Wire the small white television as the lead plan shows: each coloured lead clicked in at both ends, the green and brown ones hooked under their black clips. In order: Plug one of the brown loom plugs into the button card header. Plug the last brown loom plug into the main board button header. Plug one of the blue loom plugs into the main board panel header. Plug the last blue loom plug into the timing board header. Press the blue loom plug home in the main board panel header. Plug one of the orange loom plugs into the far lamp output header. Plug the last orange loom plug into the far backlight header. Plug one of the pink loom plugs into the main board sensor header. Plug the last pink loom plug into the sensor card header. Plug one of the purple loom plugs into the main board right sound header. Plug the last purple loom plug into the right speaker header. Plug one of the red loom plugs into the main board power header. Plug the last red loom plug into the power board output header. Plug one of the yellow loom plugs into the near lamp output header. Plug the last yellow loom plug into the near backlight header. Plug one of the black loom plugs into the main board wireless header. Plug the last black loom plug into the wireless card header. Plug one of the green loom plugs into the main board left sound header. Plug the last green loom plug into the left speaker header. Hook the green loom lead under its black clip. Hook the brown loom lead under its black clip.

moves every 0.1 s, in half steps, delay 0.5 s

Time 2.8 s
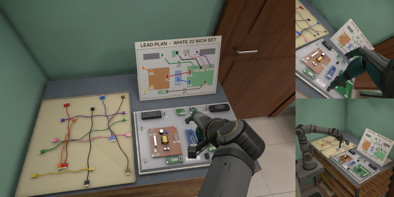C554 R534625304500600500489500599081t513490603i518589604m503590605e496576214

hold
hold
hold
R502500503
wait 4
Ri499500500m500494500
Ri497500500m500472495
Ri496500500m501453477
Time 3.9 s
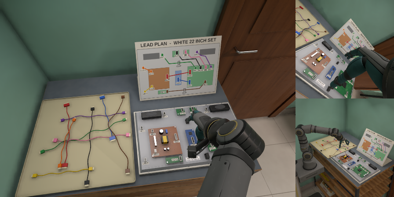C554 R534625304500600500489500599081t513490603i518589604m503590605e496576214

Ri496500500m502456463
Rm503475466
hold
Rm500498493
Rm500499495
hold
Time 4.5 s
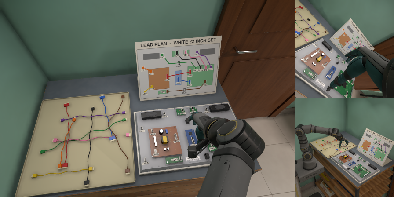C554 R534625304500600500489500599068t513490603i515589604m502552593e496576214

R501508502e500508500
R501524502m500500499e500524500
R498542501e500540500
R498558501e500550500
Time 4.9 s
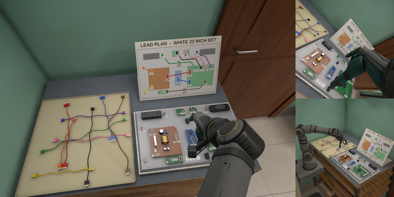C554 R534625304500600500489500599060t513489603i513588604m505537566e496576214

R498564501e500554500
R501562502e500554500
R501556502e500554500
R501554502e500554500
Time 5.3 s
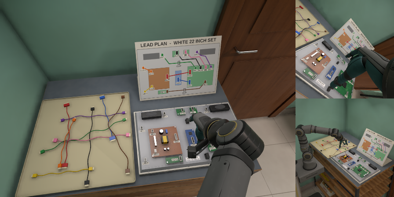C554 R534626304500600500489500599060t513489603i513588604m505536562e496577214

R501552502e500554500
R501548502e500554500
R501536502e500550500
hold
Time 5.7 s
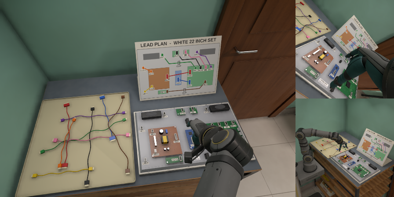C554 R534636304500600500489500599060t513489603i513588604m505536562e496585214

hold
hold
hold
hold
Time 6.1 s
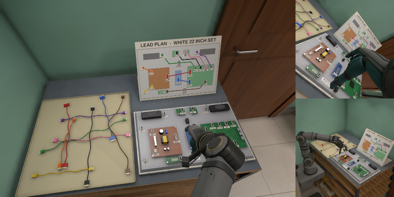C554 R534646304500600500489500599060t513489603i513588604m505536562e496597214

Re512502493
Re522504486
Re532504480
Re534504479
Re539506479
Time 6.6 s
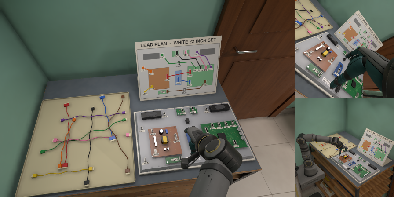C554 R534647304500600500489500599060t513489603i513588604m505536562e496598214

Re540508478
Re546510476
Re551512476
Re555514475
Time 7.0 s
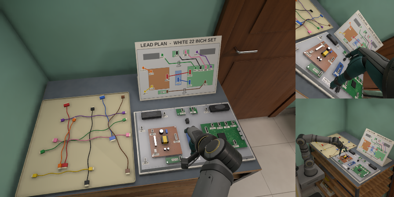C554 R534647304500600500489500599060t513489603i513588604m505536562e499599212

Re559518478
Re564522477
Re569528479
Re573532481
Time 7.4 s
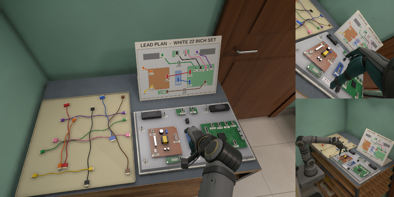C554 R534647304500600500489500599060t513489603i513588604m505536562e507600207

Re576538486
Re578542490
Re578548494
Re580552500
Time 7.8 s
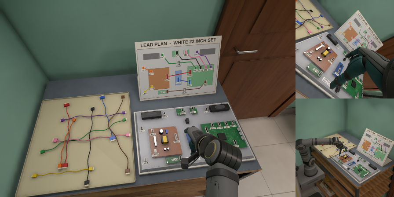C554 R534648304500600500489500599060t513489603i513588604m505536562e515603204

Re581558506
Re580564512
Re578570520
Re575574527
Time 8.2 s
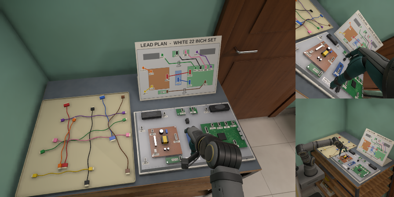C554 R534648304500600500489500599060t513489603i513588604m505536562e527608201

R494502501501504502500t500504501i500496501e562568525
R479506504505518509500t500510501i500490501e533540508
R464510506510530513500t500511501i500488501e504512488
R452510506513538518500t500513500i500491499
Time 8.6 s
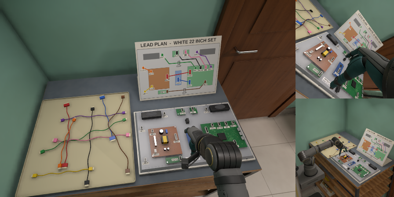C554 R534648304500600500489500599060t513489603i513588604m505536562e543621202

R448512506514540519500t500512500i500492499
R448512506514542519500t500512500i500490500
R448512506514542519500t500513500i500488500
R448512506514542519500t500511500i500488500
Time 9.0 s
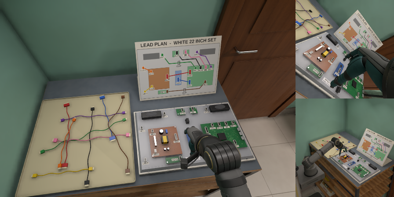C554 R533648304498600501491499600053t513493604i513583606m505536562e551628205

R448512506514540519500t500509500i500495500e460466480
R449512505514540519500t500502500i500495500e461468486
R448512506514540519500t500503500e463470493
R448514506514542519500i500496499e457466496
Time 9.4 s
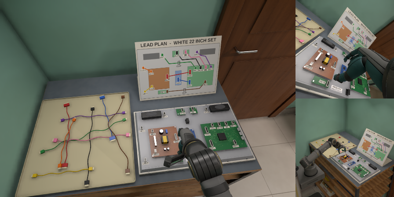C554 R525650305490599510514491599032t513508605i513570605m505536562e547626201

R447514509514542519500t500501500i500499500e452460502
R447514516514542519500t500501500e445454513
R443514533514540519500e436444533
R440516558513536518500e419432564
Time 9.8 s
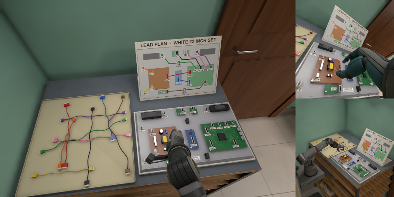C554 R516651306483596522538486591016t513519605i513560605m505536562e540620197

R435518585512532516500e401428591
R433520605512530516500e384434609
R429520614512530516500e372450616
R428520617514530515500
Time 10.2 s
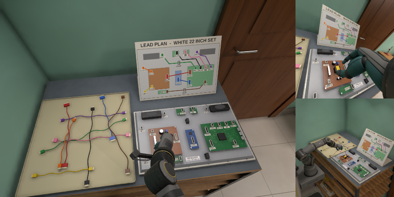C554 R507653308480592534560484578014t513520605i513557605m505536562e532613198

R430518618513530513500
R430518618513530513500
R430518618511530514500
R430518618511530514500
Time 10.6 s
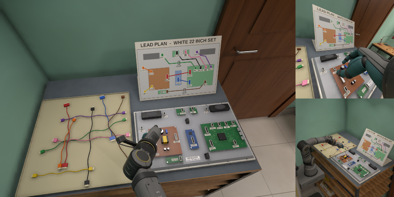C554 R496657323479587545577486562014t513521605i513558606m505536562e512600216

R430518618513530513500
R430518618514530515500
R433524616514530515500
R443536613511528514500
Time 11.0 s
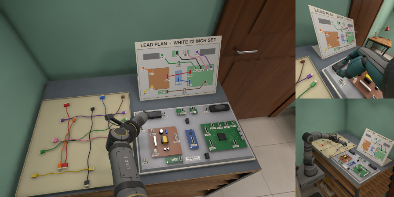C554 R484660342482582554588489546014t513521605i513558606m505536562e490600235

R457554606510526513500
R471572595510524513500
R484580578509520511500
R493576554507514507500
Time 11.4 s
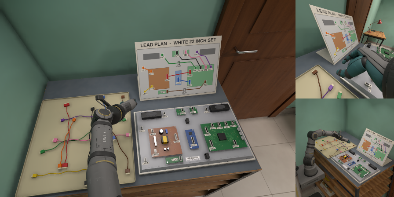C554 R474662360485578561595493532014t513521605i513558606m505536562e477607248

R497560530
R499536514
hold
hold
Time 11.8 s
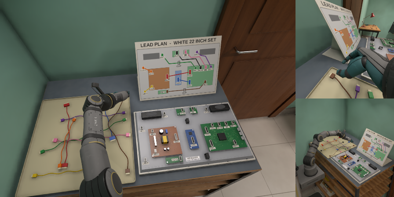C554 R466670378490573567599499516014t513521605i513558606m505536562e468625266

hold
R502498499
hold
hold
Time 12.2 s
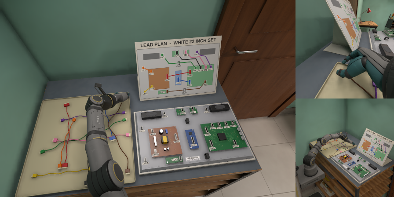C554 R465682385492571570600501510014t513521605i513558606m505536562e467638274

hold
hold
hold
R502498499
hold
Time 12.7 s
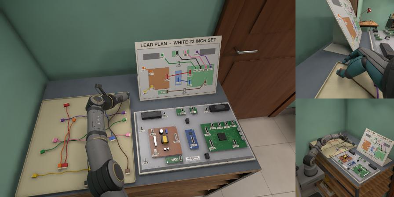C554 R465682385492571570599501510014t513521605i513558606m505536562e467638274

hold
hold
R503498501
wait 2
R501510497500496500500
R501520494500492500500
R500524493500492500500
R500520496
R501514497
R502512499
R503508501
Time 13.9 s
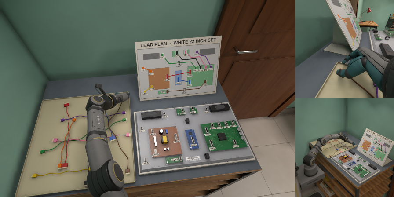C554 R465682385492571570599501510014t513521605i513558606m505536562e467638274

hold
hold
hold
Rt500503500i500497500
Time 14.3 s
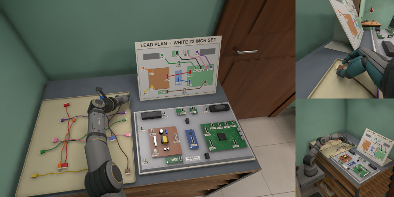C554 R465686384489571570599501514014t513521605i513558606m505536562e466637272

Rt500506500i500495500
Ri500494500
Rt500505500i500494500
Rt500501500i500497500
Rt500505498i501495498
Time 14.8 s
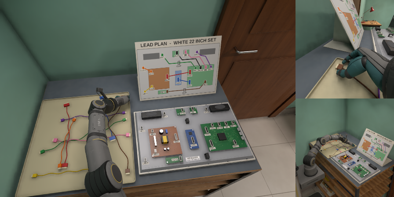C554 R465687384489571570599501514013t513521605i513557606m505536562e466637273

Rt500509497i501491497m500500498
Rt501512496i502489496m500500497
hold
Rm500500497
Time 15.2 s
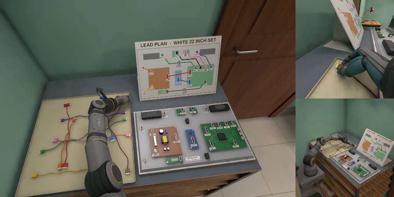C554 R465687384489571570599501514007t513525605i513553606m505536562e466637273

Rm500500497
hold
hold
R502490499m500500497
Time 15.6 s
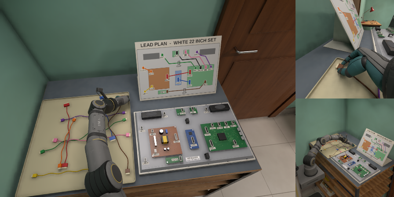C554 R465687384489571570599501514005t513526604i513552605m505536560e466637273

R502478499
R500464500
R500456500m500501498
R501466502
R503478501
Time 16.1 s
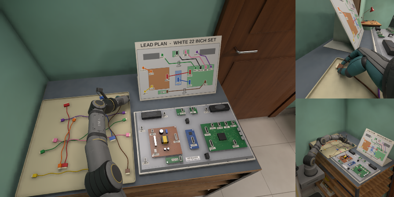C554 R465687384489571570599501514005t513526604i514552605m506536557e466637273

hold
hold
hold
hold
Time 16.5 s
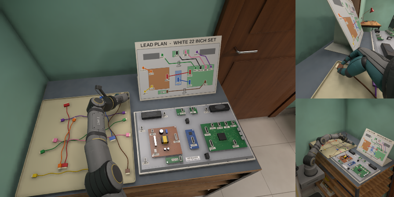C554 R465681384489571570599501514005t513526604i514552605m506537554e466635272

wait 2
R502496499
R502488499e500488500
R502474499e500474500
R500458500e500460500
R500444500e500450500
R500436500e502444499
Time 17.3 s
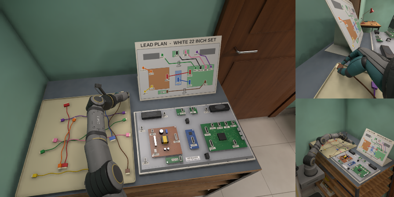C554 R465680384489571570599501514006t513526604i514552605m506538553e467635272

R503438501e502444499
R503442501e502444499
R503442501e500444500
R502442499e500442500
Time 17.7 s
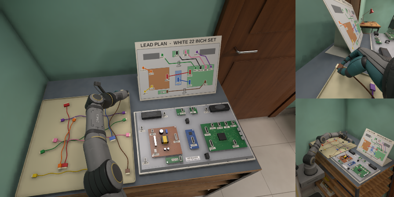C554 R465675384489571570599501514006t513526604i514552605m506538553e467631272

R502442499e500444500
R502444499e500446500
R503448501e500448500
R503446501e500448500
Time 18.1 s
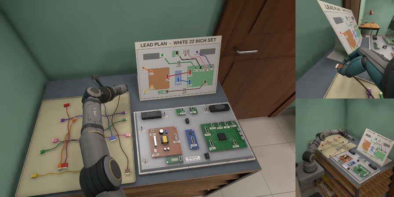C554 R465665384489571570599501514006t513526604i514552605m506538553e467622272

R500450500t502511497m500500499e500448500
R500448500e500446500
R502444499e500444500
R503446501e500446500
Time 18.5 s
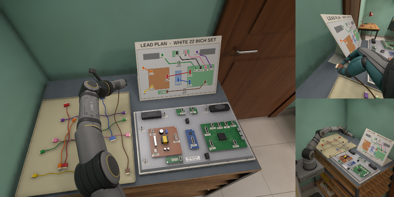C554 R465654384489571570599501514006t513526604i514552605m506538553e467611272

R503456501e498450501
R502470499e498462501
R502486499
hold
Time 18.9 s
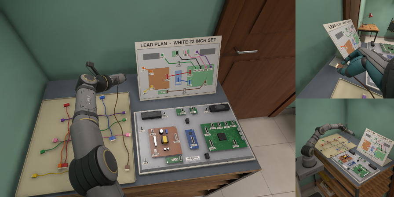C554 R465647384489571570599501514006t513526604i514552605m506538553e467604272

hold
hold
R497484483496486493500t502512497i501488496
R492474465491474489500
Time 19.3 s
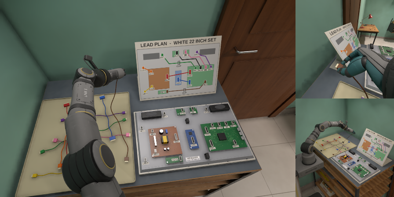C554 R465640384490571570599501514006t514526604i514552605m506538552e467596272

R487464449488464484500t502513496i502487496
R488462442487460482500t501513496
R488462442486460481500
R486462443486458481500
R485462441486458481500
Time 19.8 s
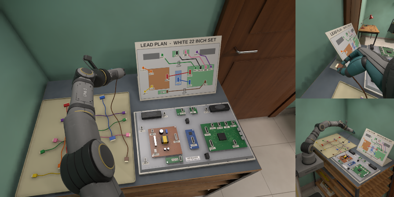C554 R464639383488572569599500517006t514526604i513552605m506538552e467594271

R486462443486460481500
R484462444486460481500
R484462444486460481500
R484462444486458481500
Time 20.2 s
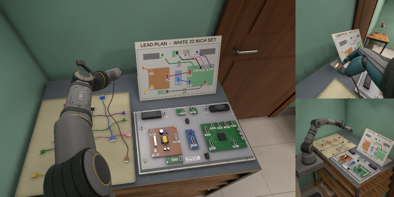C554 R462633373482578560592492539006t514526604i514552606m506537552e468581262

R488460442487460482500
R489452441487460482500
R492444437487460482500
R492436434486458481500
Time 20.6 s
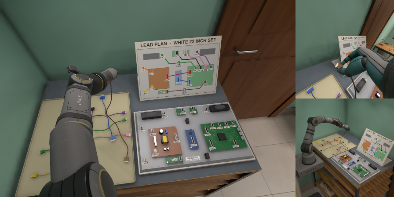C554 R459628363478585548579486560006t514526604i514552606m506537552e474572253

R493432431486458481500
R496430432486458481500
R496428432486460481500
R496428432486460481500
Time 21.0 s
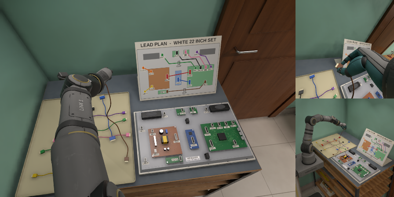C554 R456620352478591535558484579006t514526604i514552606m506537552e483564243

R495428430486460481500
R495430430484458482500
R496428432484458482500
R498428440487462482500
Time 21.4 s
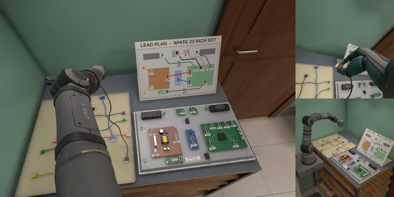C554 R455610342480595525539485591006t514526604i514552606m506537552e489561236

R503426451488466484500t499512496
R511424468490476487500
R517422482493482493500
R524420493494488494500
